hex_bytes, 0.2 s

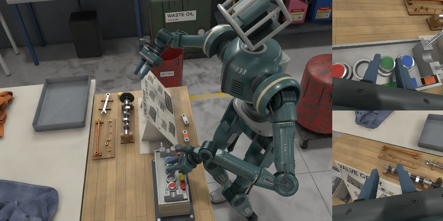R -174 928 1241, -61 64 -47, -61 0 80, 36. L -40 1126 857, -72 67 19, 26 0 97, 29. Base. Camera 1257, -4 68 73, 100 5 0

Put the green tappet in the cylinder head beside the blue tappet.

800800800800800800AB67C7802833800800800FF1800800800
